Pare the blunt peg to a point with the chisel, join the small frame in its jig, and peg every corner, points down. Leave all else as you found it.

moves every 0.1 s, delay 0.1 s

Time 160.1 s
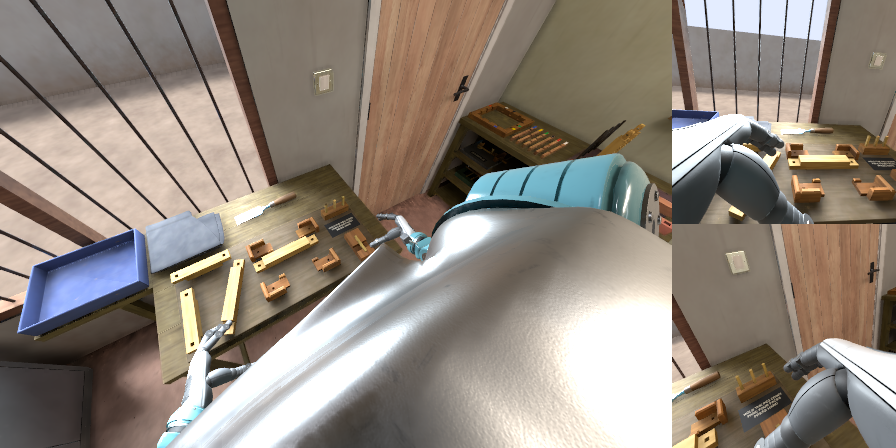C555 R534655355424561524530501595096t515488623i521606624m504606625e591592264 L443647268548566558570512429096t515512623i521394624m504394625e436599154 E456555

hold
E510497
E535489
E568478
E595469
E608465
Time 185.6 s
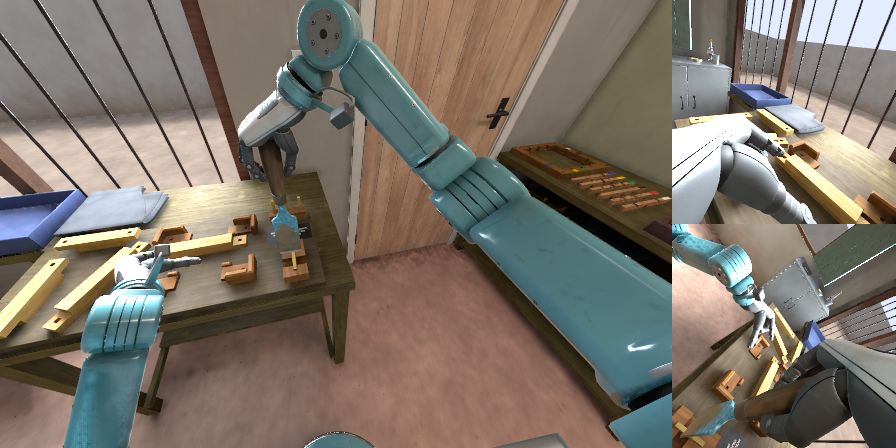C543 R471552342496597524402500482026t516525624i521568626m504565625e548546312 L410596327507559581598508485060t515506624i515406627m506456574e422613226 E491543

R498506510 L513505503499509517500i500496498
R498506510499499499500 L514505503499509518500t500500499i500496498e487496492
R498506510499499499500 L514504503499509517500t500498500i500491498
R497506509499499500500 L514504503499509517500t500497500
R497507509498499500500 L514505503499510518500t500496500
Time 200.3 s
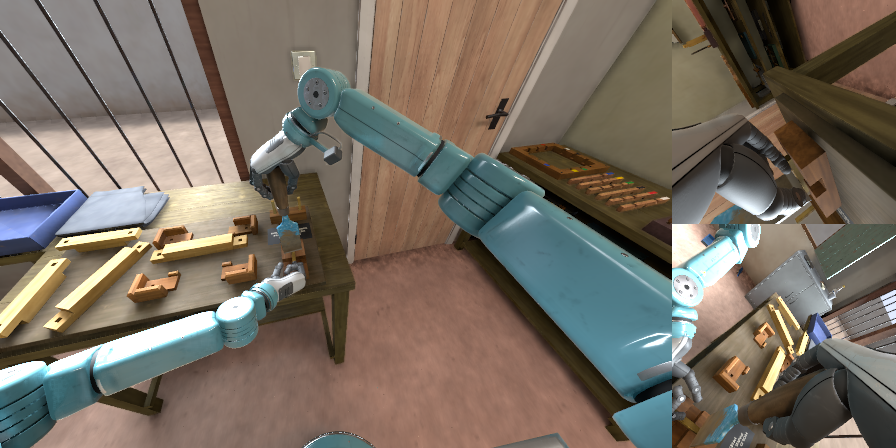C543 R468570352496597523401500483025t512525624i522566625m504565624e551545314 L466627346474532591404487477011t515472625i515434625m506456574e396587261 E491543

Rt504511498i499493499 Li501497501
R501512503499498499500t503510498i499493499m500499500
R501512503499499499500t503509499i499494499
hold
Rt502508499i500495499
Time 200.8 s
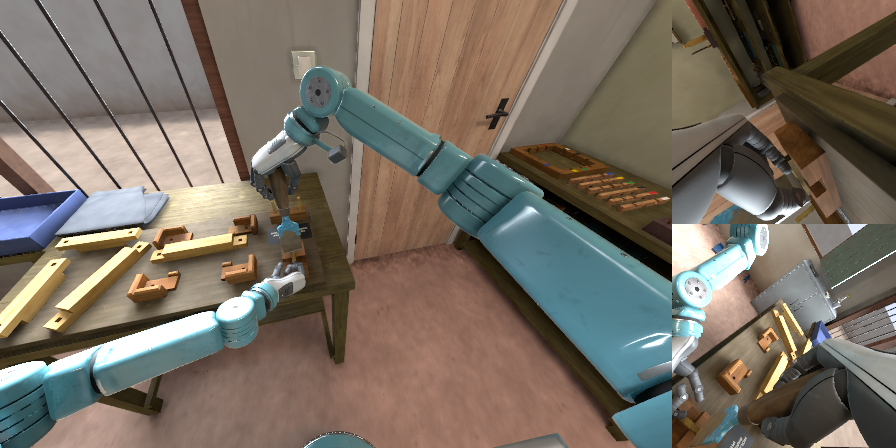C543 R469570352494597523403499477027t514524624i521566625m504565624e550545314 L466627346474532591403487477011t515472625i515435625m506456574e396587260 E491543

Rt502514497i500492498m500498500 Li501497502
Rt503522494i500487496m500496498
R502512499501500499500t503523494i499486496
R504514490505500500500t504523494i499486496m500495499 Li501496501
R506515483508500501500m500495499
R506516481509500502500
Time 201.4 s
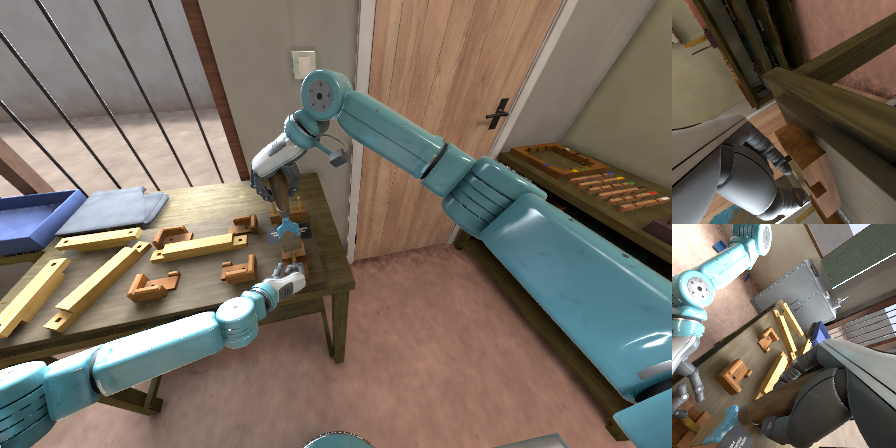C543 R469570349493596527403500477025t513524624i521566625m504564624e554547314 L466627345474532591403487477011t515472625i515435626m506456574e396587260 E491543

R506517481509500502500
R506518481509500501500 Li502495500
R506518482509500501500
R506519483509500502500e519511496
R506519483509500502500
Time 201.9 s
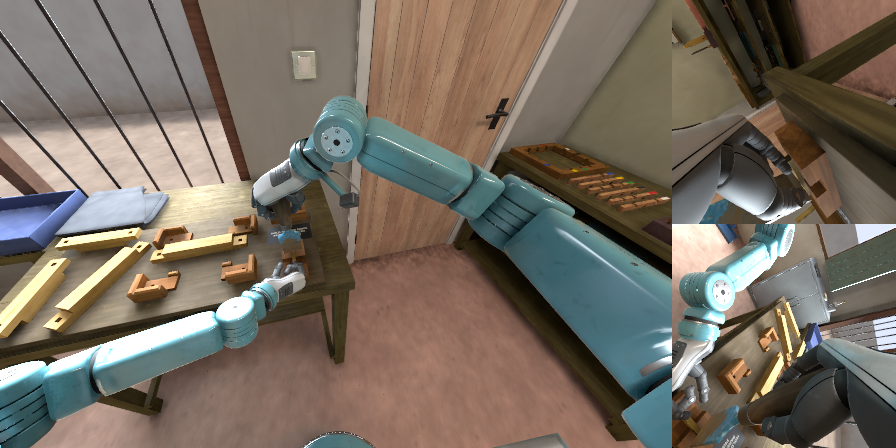C543 R472573338489589544403500477025t513524624i521566625m504564624e566553313 L466627346474532591403487477011t515472625i515435625m506456574e396587260 E491543

R505519483509500501500 Li501496501
R504517488507500501500
hold
R501509503
hold
